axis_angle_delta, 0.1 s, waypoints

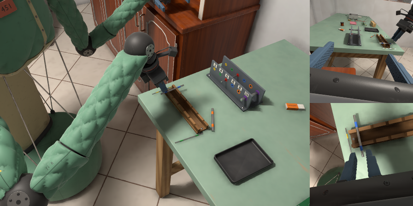R 647 46 862, 24 29 -93, 77 -63 0, 20. L 552 456 951, 72 -69 -7, -69 -71 -12, 110. Camera 877 -601 1526, -25 63 -74, 93 37 0

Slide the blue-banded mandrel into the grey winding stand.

right position: 0.0 0.0 -0.3; rotation: -0.24 0.93 -0.29 0.1
left position: 0.0 0.1 0.0; rotation: 0.64 -0.62 0.44 0.1
